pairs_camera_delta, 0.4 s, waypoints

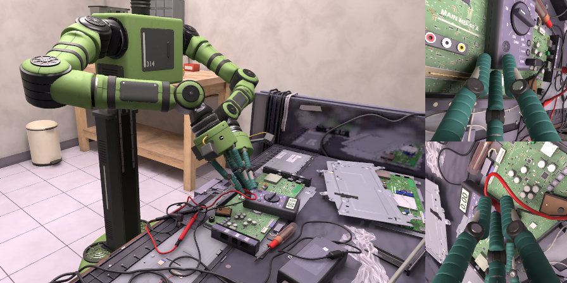R 69 99 655, 53 84 4, -79 52 -32, 12. L 99 116 767, 28 83 -48, 27 -55 -79, 15. Camera 419, 4 -94 -33

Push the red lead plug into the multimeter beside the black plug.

R: position x=+38 y=+4 z=+36 rotation rx=+0.3 ry=-14.7 rz=-9.1 grip=-12 | L: position x=+0 y=+3 z=+1 rotation rx=+0.3 ry=+0.6 rz=+0.5 grip=-5
